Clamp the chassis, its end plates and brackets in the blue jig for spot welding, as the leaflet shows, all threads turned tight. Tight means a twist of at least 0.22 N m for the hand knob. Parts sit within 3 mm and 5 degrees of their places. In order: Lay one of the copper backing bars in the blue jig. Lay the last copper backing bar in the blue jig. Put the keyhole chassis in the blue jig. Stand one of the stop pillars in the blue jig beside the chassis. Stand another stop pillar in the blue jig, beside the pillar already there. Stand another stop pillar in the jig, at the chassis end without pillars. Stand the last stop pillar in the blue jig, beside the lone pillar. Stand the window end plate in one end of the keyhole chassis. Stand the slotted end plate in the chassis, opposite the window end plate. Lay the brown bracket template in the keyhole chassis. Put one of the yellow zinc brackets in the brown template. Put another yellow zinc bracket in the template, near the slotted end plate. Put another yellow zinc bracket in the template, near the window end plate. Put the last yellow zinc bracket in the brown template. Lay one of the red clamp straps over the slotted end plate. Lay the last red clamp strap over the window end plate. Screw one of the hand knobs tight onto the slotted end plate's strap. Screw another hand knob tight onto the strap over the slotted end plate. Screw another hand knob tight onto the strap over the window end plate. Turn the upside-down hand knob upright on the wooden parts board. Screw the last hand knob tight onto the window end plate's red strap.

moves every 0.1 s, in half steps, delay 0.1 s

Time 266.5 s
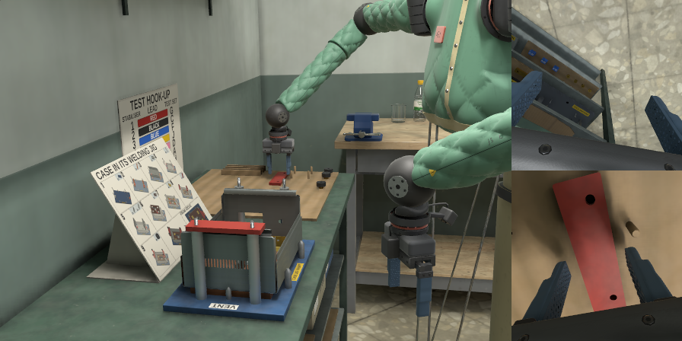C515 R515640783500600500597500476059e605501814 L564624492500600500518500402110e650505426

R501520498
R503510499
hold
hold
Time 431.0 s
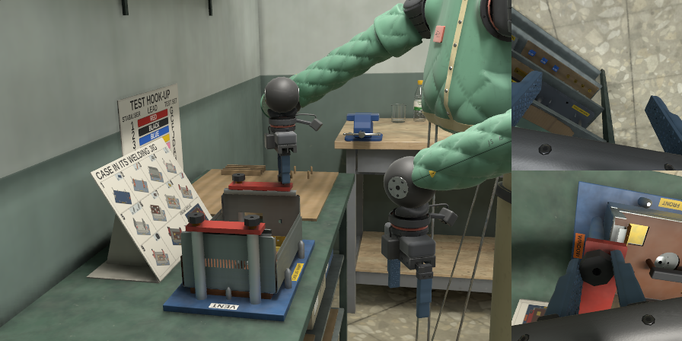C515 R514600611500600500515500401031e523565735 L564624491500600500518500402110e650504426

R501498503500610500500e526548481
R501498503499608502500
R501498503499590502500e504512491
R501498503500564500500e482476501
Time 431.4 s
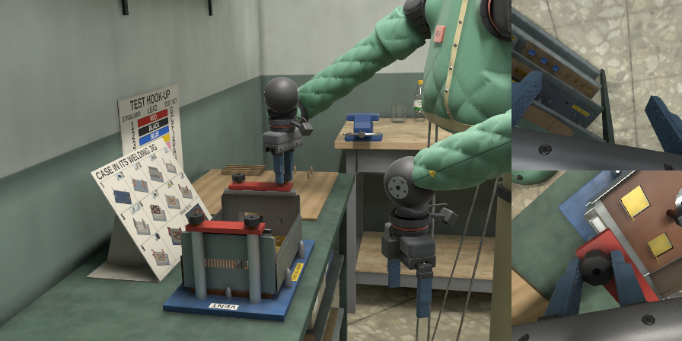C515 R514600611500600500433500426031e529576733 L564624491500600500518500402110e650504426

R501498503500540500500e477466503
R501498503499522502510e482476501
hold
R501498503500502500500
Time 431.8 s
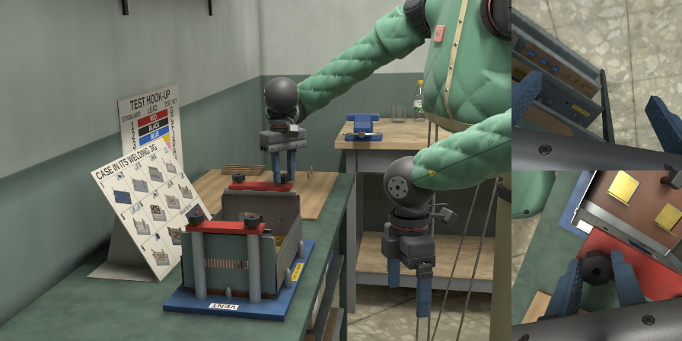C515 R514600611500600500412500452037e526571734 L564624491500600500518500402110e650504426

hold
R503498503500492500500
R503498503500454500500
R501496503500414500500e475462502
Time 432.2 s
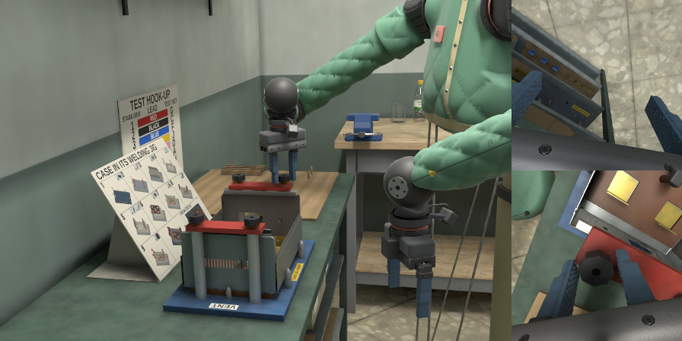C515 R514600611500600500413500451041e526570734 L564624491500600500518500402110e650504426

R501496503500392500500
R502498501498390499500e471450502
R502498501498386499500
R501496503500388500500
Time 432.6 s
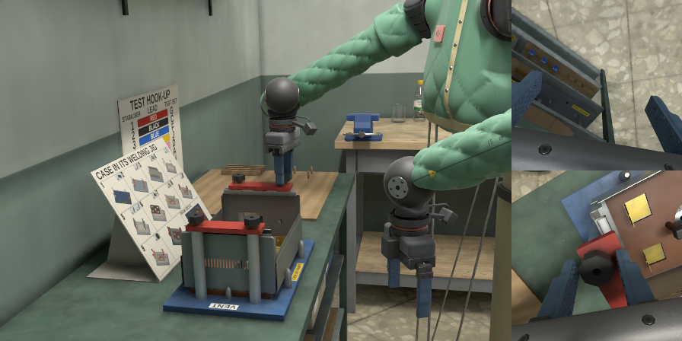C515 R514600611500600500464500407041e521561736 L564624491500600500518500402110e650504426

R503496503500388500500
R503496503500388500500e477456499
R503498503500390500500
R501496503500386500500
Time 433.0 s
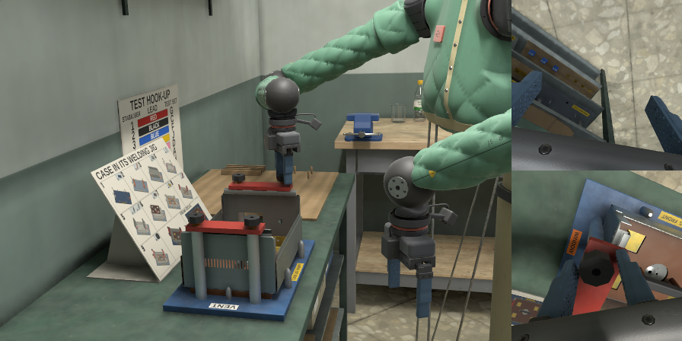C515 R514600611500600500543500410041e516552737 L564624491500600500518500402110e650504426

R501498503500386500500
R501496503498388499500e481460494
R501498503501388498500
R501496503500388500500
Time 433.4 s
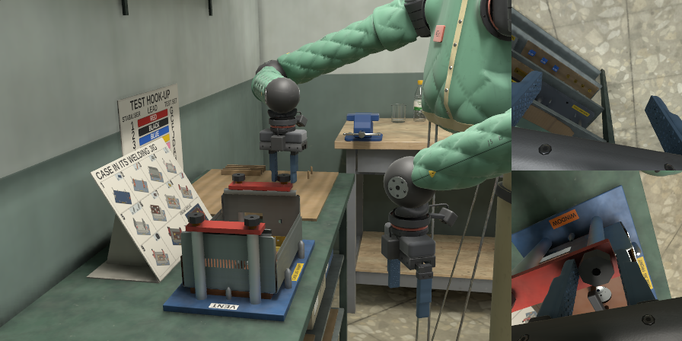C515 R514600611500600500595500470041e513544738 L564624491500600500518500402110e650504426

R504498502500386500500
R503496503500388500500e482462490
R501496503500388500500
R501496503500386500500
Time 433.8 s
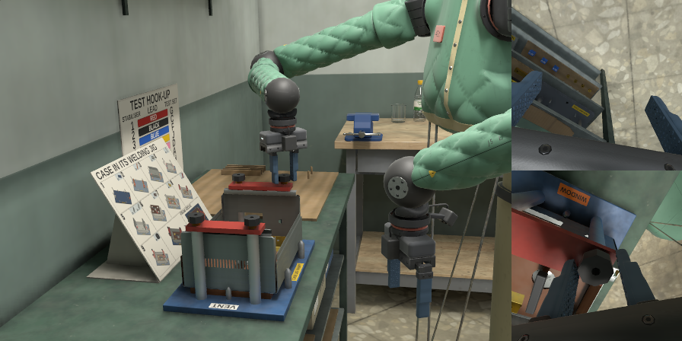C515 R514600611500600500588500548041e509536737 L564624491500600500518500402110e650504426

R503498503500386500500
R501498503500386500500e485464489
R503498503500386500500
R502496501498390499500
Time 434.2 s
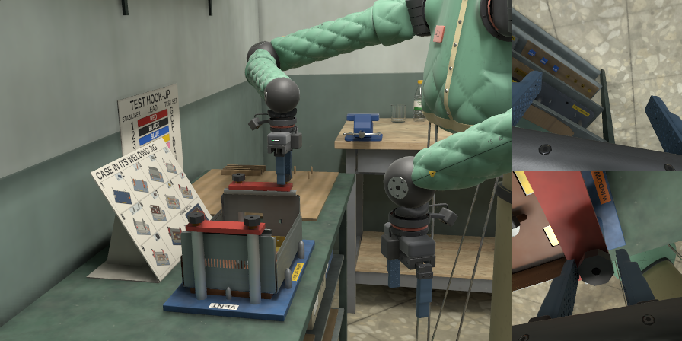C515 R514600611500600500534500594041e507528736 L564624491500600500518500402110e650504426

R502496501500388500500
R501498503500388500500
R501496503500386500500e487464485
R503498503500390500500
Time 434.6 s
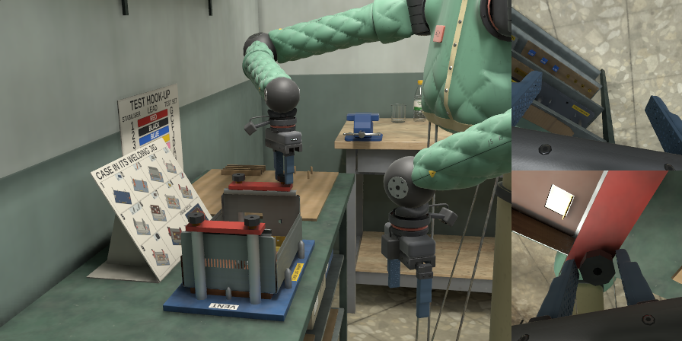C515 R514600611500600500447499585041e505522735 L564624491500600500518500402110e650504426

R503496503500410500500
R503498503500436500500
R501498503500466500500
hold
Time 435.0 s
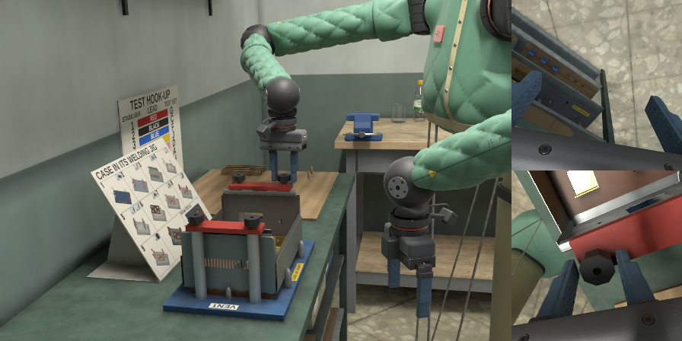C515 R514600611500600500406499534041e503516734 L564624491500600500518500402110e650504426

hold
R501496503498500499460
hold
R503498503500500500500
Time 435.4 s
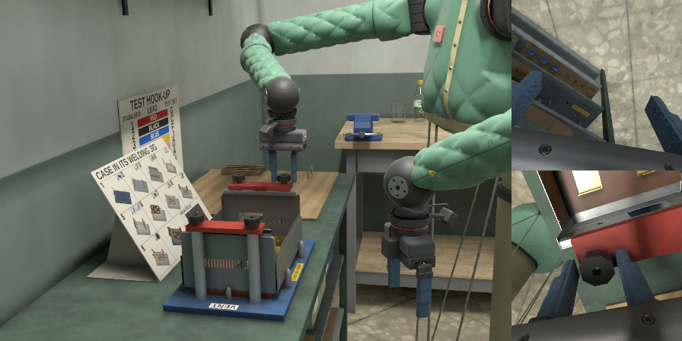C515 R514600611500600500404500530041e503516734 L564624491500600500518500402110e650504426

hold
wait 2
R503498503500544500500
R503498503500590500500e503524497
R503498503500610500500
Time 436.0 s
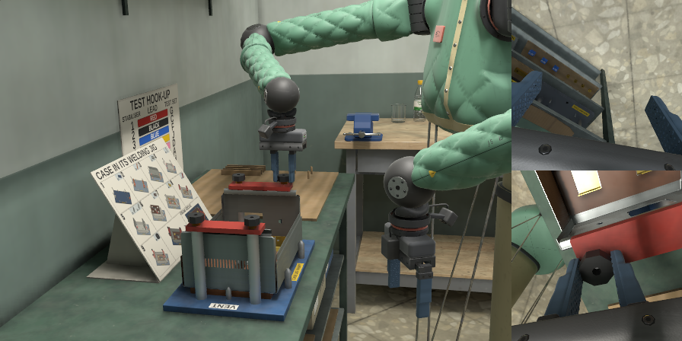C515 R514600611500600500405500532031e503517734 L564624491500600500518500402110e650504426

R503498503500612500500
R503498503500612500500
R503498503500610500500
R504498502500610500500e506532496
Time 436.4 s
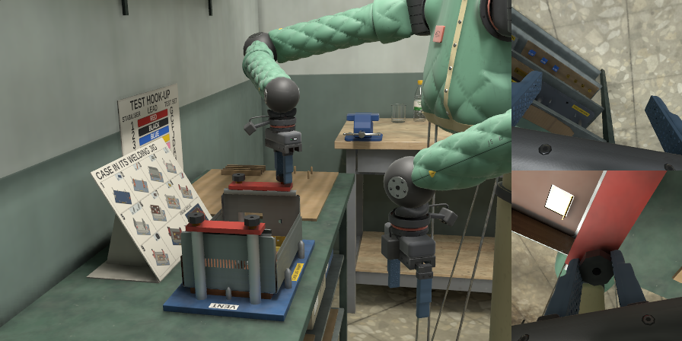C515 R514600611500600500456500590031e505523736 L564624491500600500518500402110e650504426

R504498502500612500500
R504498502500612500500
R503498503500610500500
R503498503500610500500e509534495
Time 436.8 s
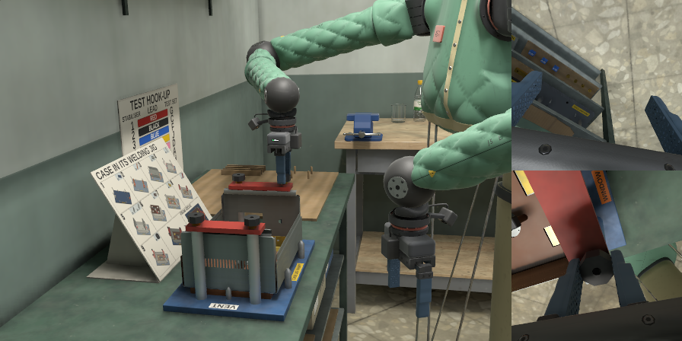C515 R514600611500600500544500590031e507530736 L564624491500600500518500402110e650504426

R503498503500612500500
R504498502500612500500
R504498502500610500500
R504498502500610500500e511536496
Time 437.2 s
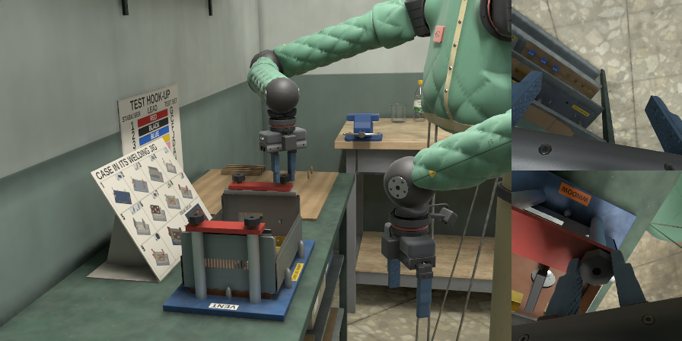C515 R514600611500600500595500532031e510538737 L564624491500600500518500402110e651504426

R504498502500610500500
R502498501500612500500
R502498501500612500500e513540495
R501498503500612500500
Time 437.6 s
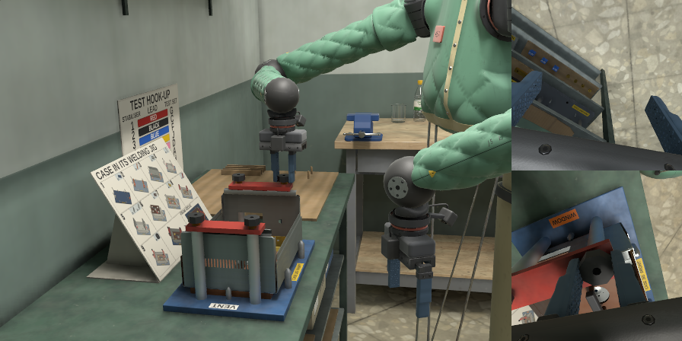C515 R514600611500600500589500454031e513546737 L564624491500600500518500402110e650504426

R501498503500612500500
R501498503500610500500
R502498501500612500500e516540489
R502498501500612500500
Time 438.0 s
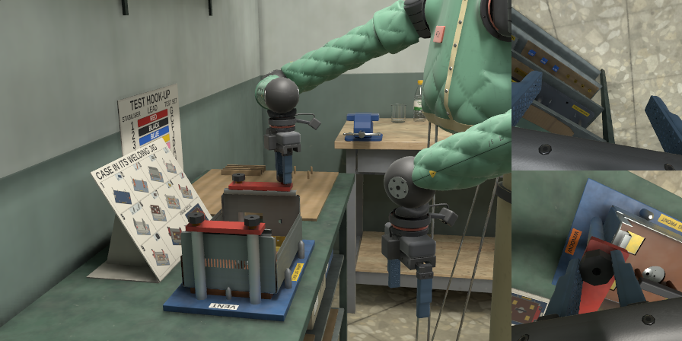C515 R514600611500600500528500404031e517554737 L564624491500600500518500402110e650504426

R502498501500612500500
R501498503500608500500
R501498503500606500500e521542487
R501498503500590500500
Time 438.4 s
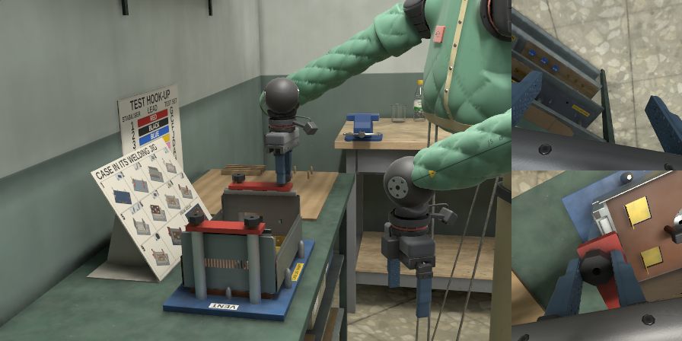C515 R514600611500600500451500413031e522563736 L564624491500600500518500402110e650504426

R501498503500566500500
R501498503500540500500
R501498503500522500510
R503498503500510500500
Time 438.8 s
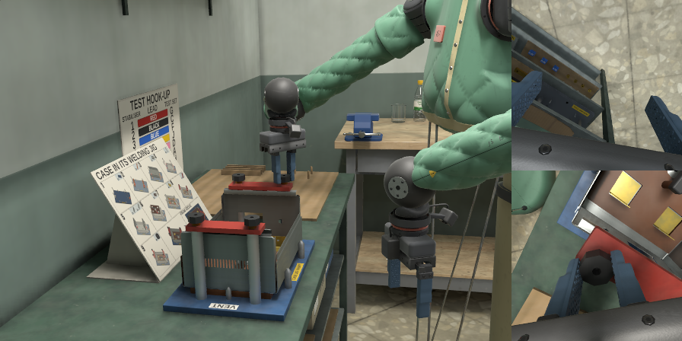C515 R514600611500600500414500448031e525569735 L564624491500600500518500402110e650504426

hold
hold
R502498501500492500500
R502498501500454500500
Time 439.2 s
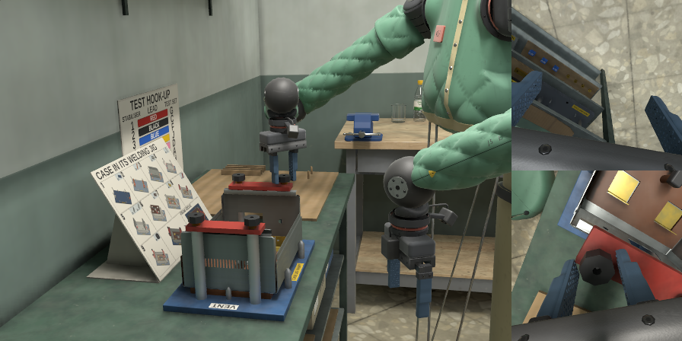C515 R514600611500600500412500452041e526570735 L564624491500600500518500402110e650504426

R501498503500412500500e473458501
R501496503500392500500
R501496503500386500500
R503498503498388499500e473454501
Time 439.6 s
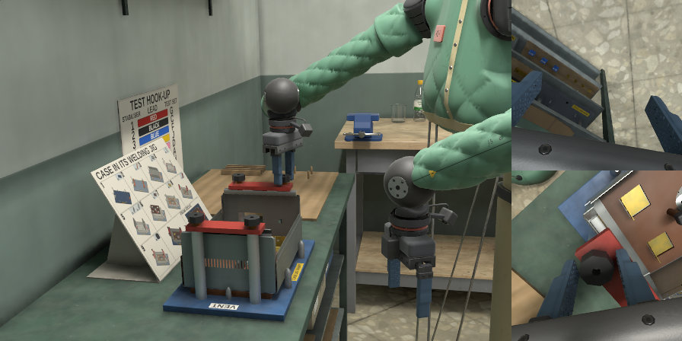C515 R514600611500600500448500414041e522563736 L564624491500600500518500402110e650504426

R503496503498386499500
R503496503500386500500
R502496501500386500500
R501498503500388500500e476456494
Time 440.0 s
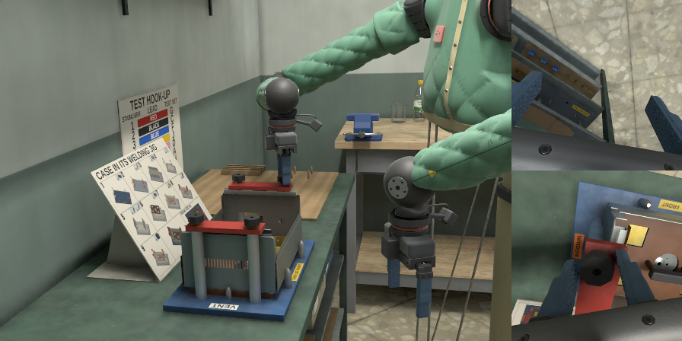C515 R514600611500600500527500404041e517554737 L564624491500600500518500402110e650504426

R501498503500386500500
R501496503500386500500
R503496503500386500500
R503496503500386500500
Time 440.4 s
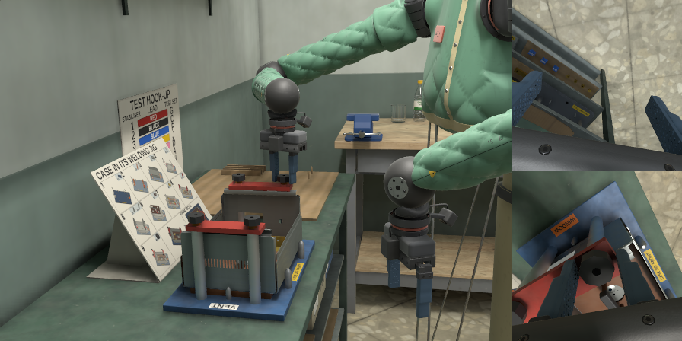C515 R514600611500600500589500454041e513545737 L564624491500600500518500402110e650504426

R501498503500388500500e482460492
R501498503500388500500
R501498503500388500500
R504498502501388498500
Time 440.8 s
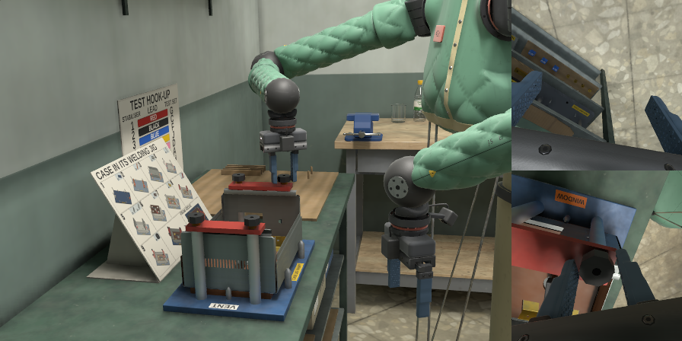C515 R514600611500600500594500534041e510537737 L564624491500600500518500402110e650504426

R501496503500386500500
R501496503500388500500e484464491
R501496503500386500500
R504496502500386500500
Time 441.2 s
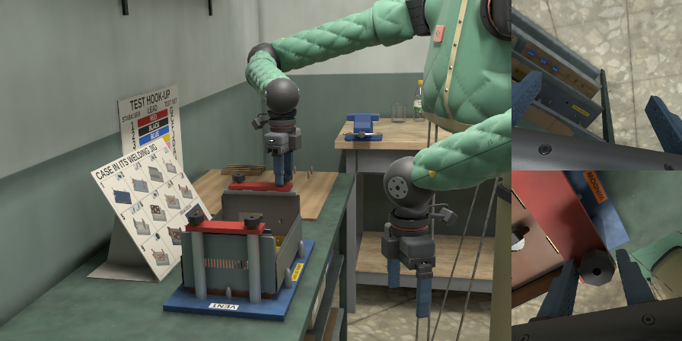C515 R514600611500600500549500587041e507530736 L564624491500600500518500402110e650504426

R503498503500390500500
R501498503500410500500e489472491
R501498503498434499500
R501496503500464500500
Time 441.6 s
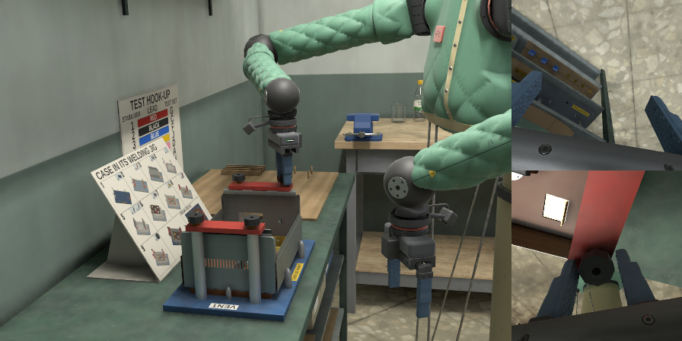C515 R514600611500600500466500594041e505523735 L564624491500600500518500402110e650504426

R504498502500488500500
hold
R501498503500500500460
R501496503
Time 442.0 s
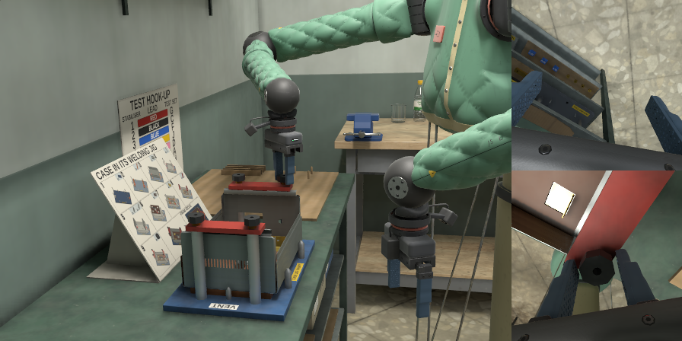C515 R514600611500600500451500587041e504522735 L564624491500600500518500402110e650504426

hold
hold
hold
hold
R503496503500548500500
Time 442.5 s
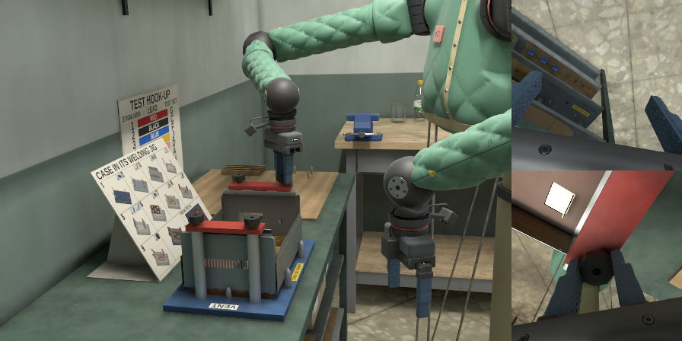C515 R514600611500600501451500587031e504522735 L564624491500600500518500402110e650504426

R503496503500594500500
R503496503500614500500e508534501
R503496503500612500500
R504496502500614500500
